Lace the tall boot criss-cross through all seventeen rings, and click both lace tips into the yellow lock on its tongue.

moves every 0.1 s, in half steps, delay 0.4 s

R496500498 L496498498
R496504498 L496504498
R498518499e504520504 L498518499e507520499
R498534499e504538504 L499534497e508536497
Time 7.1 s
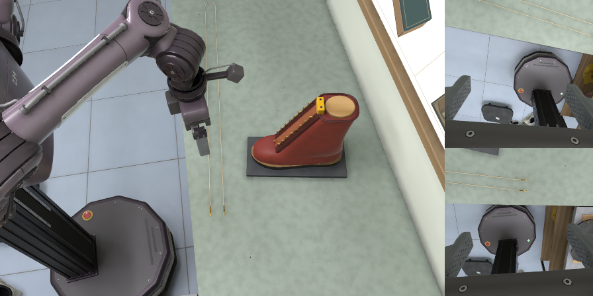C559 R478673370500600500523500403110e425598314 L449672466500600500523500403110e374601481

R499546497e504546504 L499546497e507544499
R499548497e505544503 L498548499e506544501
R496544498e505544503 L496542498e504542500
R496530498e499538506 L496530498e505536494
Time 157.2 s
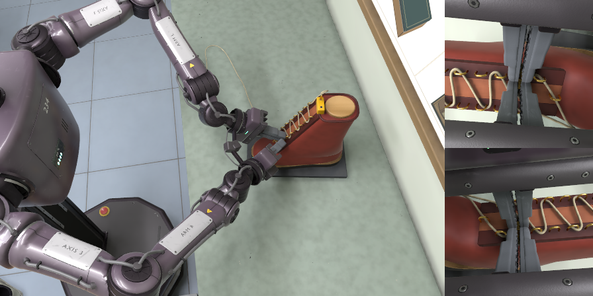C559 R527742401559531574549413498002e448683294 L529742406587549493451587502003e438671475

hold
hold
L493494501
L482490500
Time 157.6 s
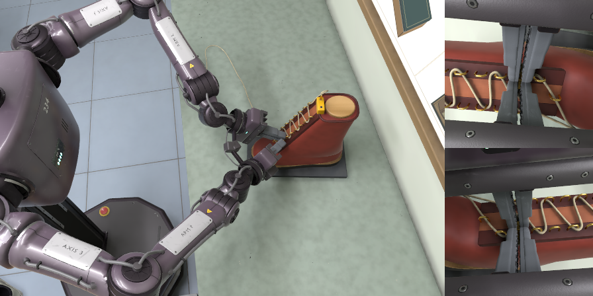C559 R527742401559531574549413497002e448683294 L529742406587548493452588503003e438671475

R496498494 L475486501
R496498487 L472484502
R496496480 L477486502500500500508
R497496479
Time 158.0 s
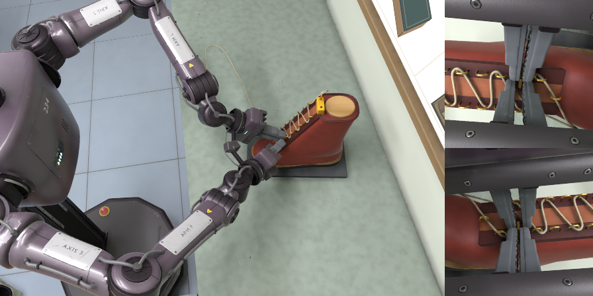C559 R527742401559531574549413498002e448683294 L528742406587548493452588503008e438671476

R498496481 L496498498499502502500
R500496482
R498496481 L498498499498504499500
R496496480 L497498501496506498500
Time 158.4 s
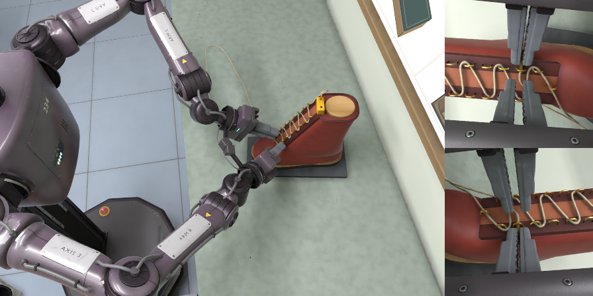C559 R527741398559531574549413497002e447683292 L523739406587548493452588503008e435670479

R497496479 L496498500496506500500
R496494480e497492492 L496498500496508500500
R496492482500504504500 L498496499496510500500
R496488487500510518500 L498496499495510502500e492492507
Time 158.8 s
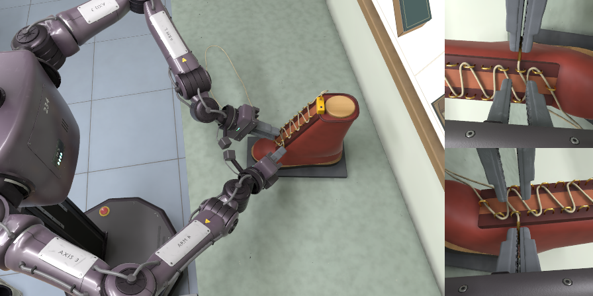C559 R527741394559531574549413498002e446682289 L523739406587548490452587503016e435670479

R495488493498512526500 L496496496493512501500
R494488495497514528500 L496494489491514500500
R493492492499514529500 L497492479493512501500
R493490492499514529500 L502486465496510500500
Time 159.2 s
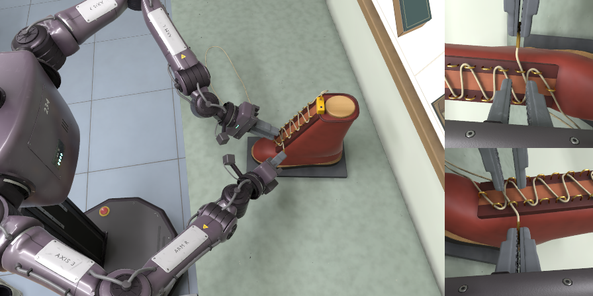C559 R527740390560532574550413497002e445680286 L523739406586548484452587503016e433669482

R494490490497514528500 L504486457496508500500
R493490492497514528500 L503490459496506500500e522498475
R494490495498512526500 L502492465498504499500
R494490495499512524500 L502494470
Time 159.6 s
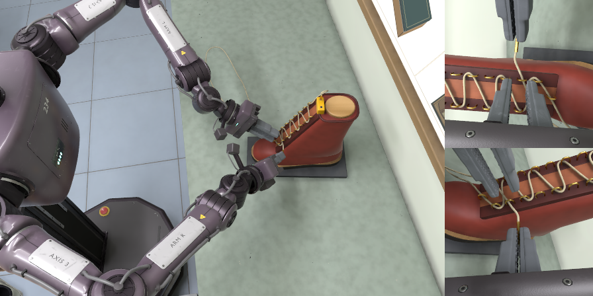C559 R526738389559545567567426491002e445676284 L523738404584548473451587502016e431668484

R496492496500508518500 L500498478
hold
R498498499499500502500
hold
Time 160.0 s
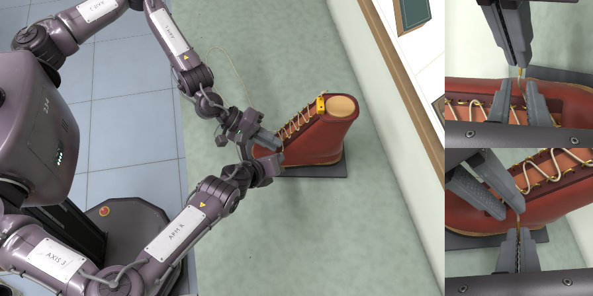C559 R525736387554559560580443483002e445671285 L524735394582547468451587503016e435667480

hold
hold
L504502496500500500496
L511506492502500501500
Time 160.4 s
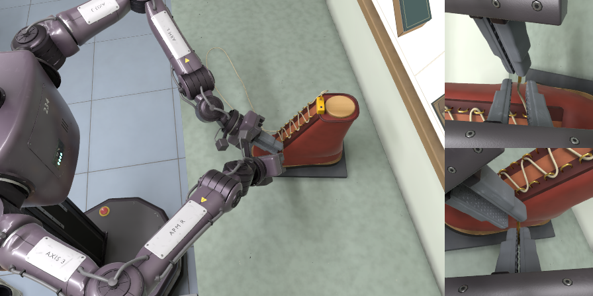C559 R524736386552563558584448482002e446670286 L524736392582547468451587503016e436668478

L511506492
L506504496
hold
hold
L498496499500500500488
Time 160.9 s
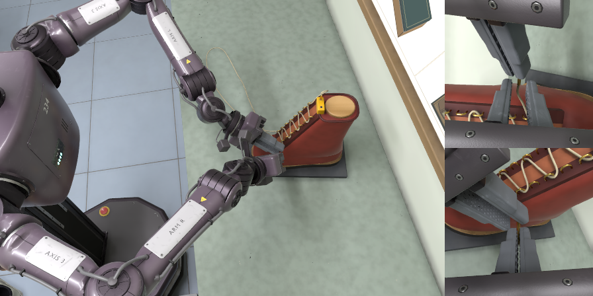C559 R524736386552563558583448482002e446670286 L525736391582547468451587503016e437668476

hold
hold
hold
R496498500500500500510
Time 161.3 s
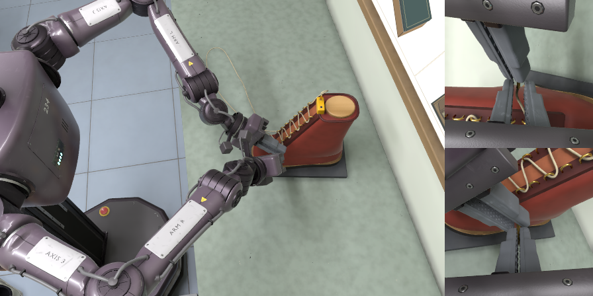C559 R524736386552563558583448482002e446670286 L527737391582548468451587503012e438669475

Re502492505
hold
R497498501
hold
hold
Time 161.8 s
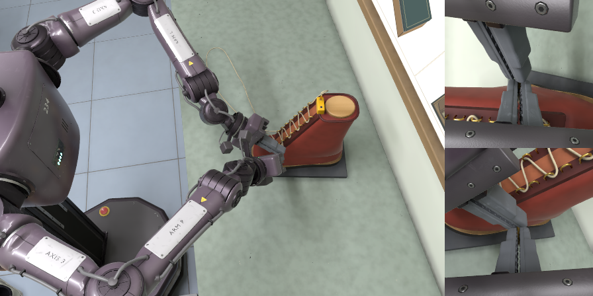C559 R524736386552563558583448482002e446670286 L527737391582548468451587503003e438669475

R495496484
R486492457
R480508447501498494500 L496492491494498499500
R481538457500494487500 L496478473483494498500
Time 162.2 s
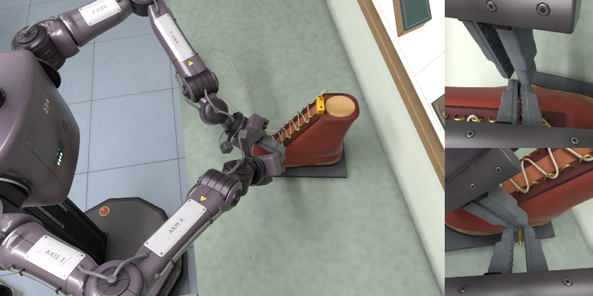C559 R524736386552563558583448482012e446669287 L527737391582548468451587503003e438669475

R487546473501490480500 L497466465478490500500
R493526487503490477500 L501460467477490502500e509504487
R496510496501488476500 L505452473475490501500e508496488
R494506499501486476500 L505446480475490501500
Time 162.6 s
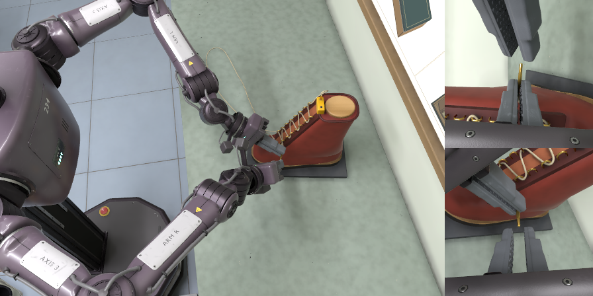C559 R522736379553562559583446482012e442669280 L527737390582547468451587501003e438669475

R494502499502488474500 L507442486477490502500
R493506496502488474500 L510440494477488502500
R496504496503486472500 L513434502475488501500
R496506496502488474500 L513432509475490501500
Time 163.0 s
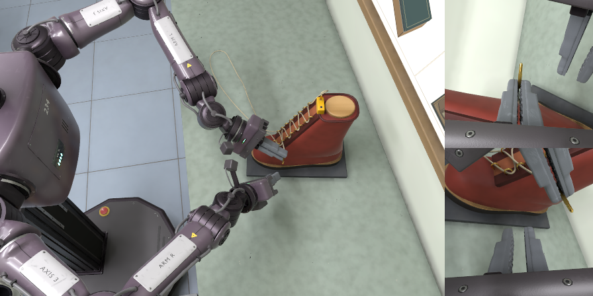C559 R520743375557552563574434488012e439675275 L527728383585541466451585482003e439670474

R496506498500490478500e504514506 L515430519478490500500e495492511
R496502500500492482500 L514430530478488500500e491488513
R496500500501494489500 L505444538485492499500e482492522
L489472544496502498500e475490532
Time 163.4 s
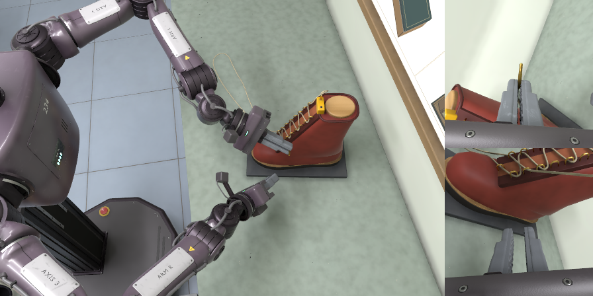C559 R520744375559539570560420494012e437679273 L530715381587536467453579462003e438670475

R497500501501500498500 L477492555508508497500
L469496571515510496500
L467502584521510499500
L472510591524508501500
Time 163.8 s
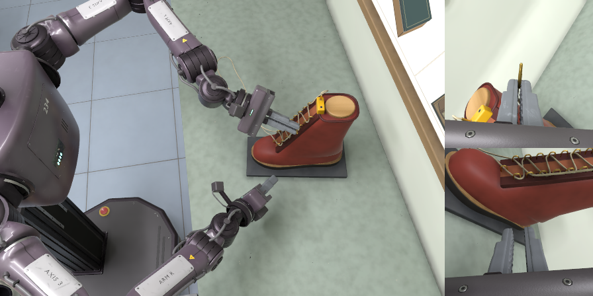C559 R519745374559531574549413497012e437682274 L533701387589531468456572447003e435668479

R499496502 L480522589530504502500
R500494509 L491532580534500504500e470492519
R501488516 L499546573534498504500e484494510
R501486521 L504558572534496504500e493504505
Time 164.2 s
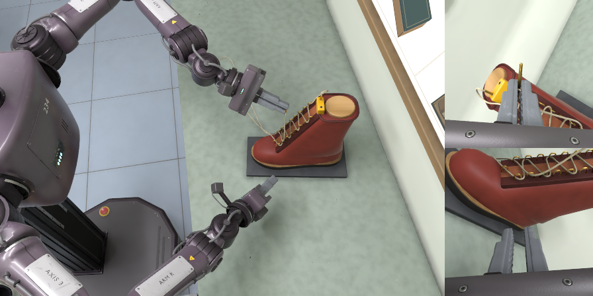C559 R519745374559531574548413497012e437682274 L527700402588533465454578457003e423666491

R502482528 L506568568532494503500e502512501
R501480534 L510578561529494501500e509512496
R501478538 L513584549525496499500
R501476543 L517586538523496498500
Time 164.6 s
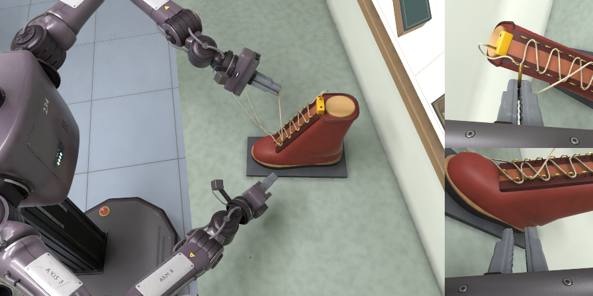C559 R519745376559531574549413497012e438682275 L525706419587541472452584476003e415665497

R504476549 L528584521516496499500
R508476555 L549574505510496498500
R511482555e525494544 L543548486e554514460
R511488550 L514512462
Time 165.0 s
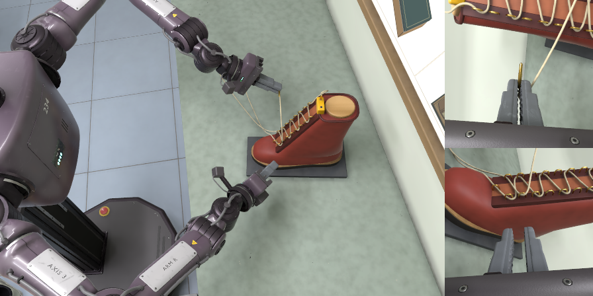C559 R520740384559531574549413497012e440681278 L528725434587548487451587496003e415668497

R510494543 L487484451500500500500
R508498538 L466472447
R508498533 L463472453
R507498526 L473480464
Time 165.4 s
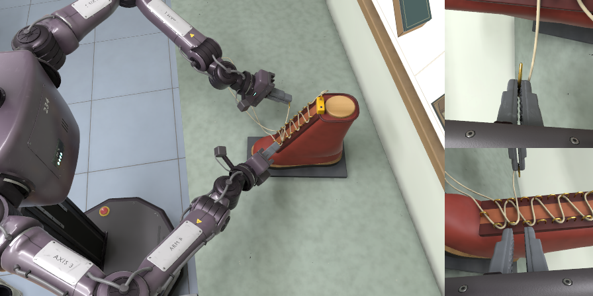C559 R522736396559531574549413497012e445680286 L536741436587549493451587503003e425673490

R505500516 L482490478
R502500505
L497498496
hold
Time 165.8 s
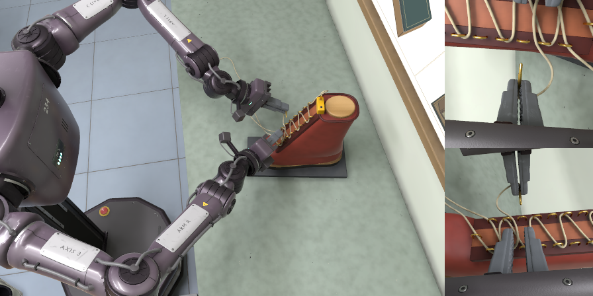C559 R525735405559531574549413497012e448682294 L532737427587549493452587503003e426672489

hold
hold
hold
R497498496
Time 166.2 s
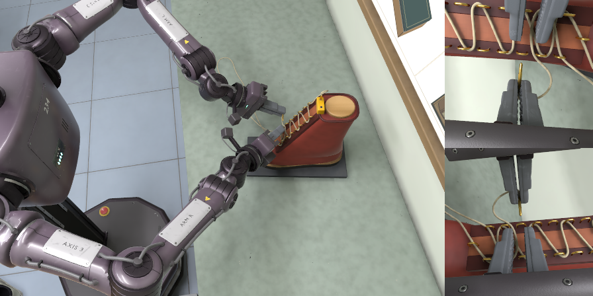C559 R526736408559531574549413497012e449682296 L530736423587549493451587503003e427672488

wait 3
R500498500500500500497 L504502500
L511506501
R502498501 L512506499
R504498502 L509504496
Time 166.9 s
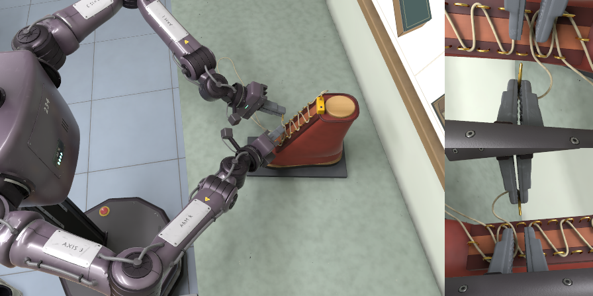C559 R526735408559531574549413497012e449682296 L530736423587549493451587502003e427672488

R503498504 L504500491
R504498506 L499498488
R505500507 L496498487
R505502507 L496498485
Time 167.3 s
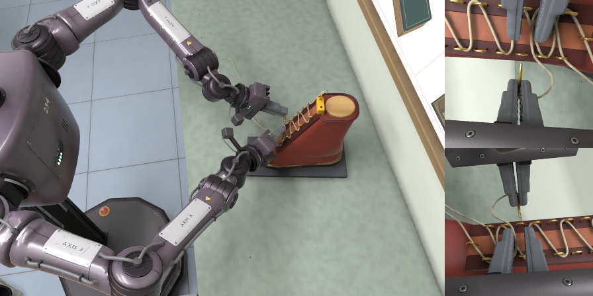C559 R526735408559531574549413497012e449682296 L532737423587549493451587502003e428673487

R506502505 L497498483e515496488
R505502507 L497498483
R504500504 L497498483
R503500504 L496498485
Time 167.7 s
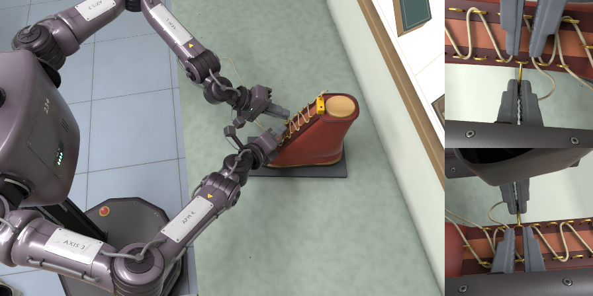C559 R528736409559531574549413497009e450683298 L532737421587549493451587503003e429673486

R502500501
R502500501
hold
R498498499500500500497 L498498499
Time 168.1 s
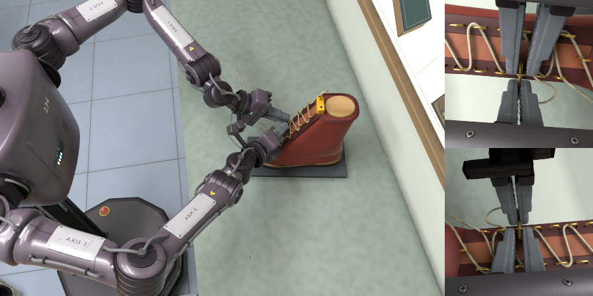C559 R530737411559531574549413497009e450684301 L532738418587549493451587502003e431673484

hold
hold
hold
hold
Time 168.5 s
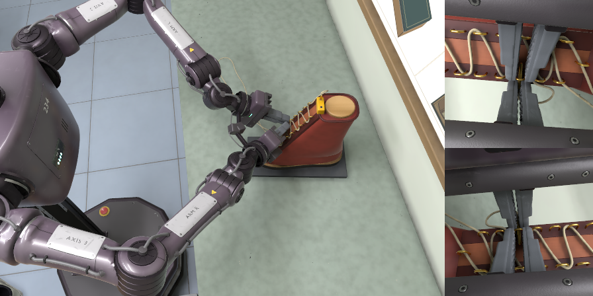C559 R530737412559531574549413497009e451684302 L532737417587549493451587503003e432673483

hold
hold
hold
hold
